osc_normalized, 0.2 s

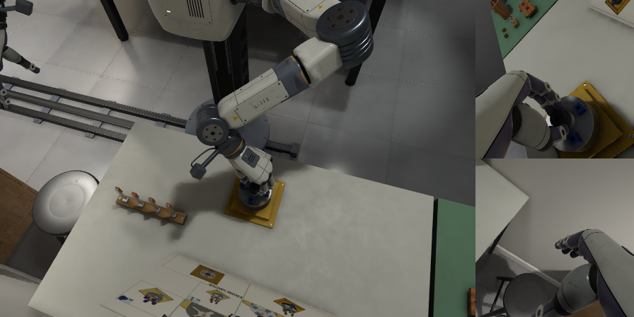R 540 -253 290, 0 0 -100, 100 0 0, 96, tips 15 -12 123, 21 106 124, 4 106 125, -13 107 122, -28 104 102. L 540 336 90, -1 0 -100, -14 -99 0, 18, tips 16 -29 124, 24 -62 125, 6 -63 125, -10 -40 61, -21 -40 55. Camera 850 448 834, -44 -21 -87, -32 94 -7

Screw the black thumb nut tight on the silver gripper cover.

[0.000, -0.001, 0.000, 0.000, 0.000, 0.000, -1.00, 0.000, 0.000, 0.000, 0.000, 0.000, 0.000, 0.000, 0.000, 0.000, 0.000, 0.000, 0.000, 0.000, 0.000, 0.000, 0.000, -0.001, 0.000, -0.012, -0.003, -0.621, 0.94, 0.000, -0.010, -0.003, -0.003, 0.007, -0.004, 0.000, 0.010, -0.007, 0.000, 0.000, -0.010, -0.001, 0.001, -0.008]
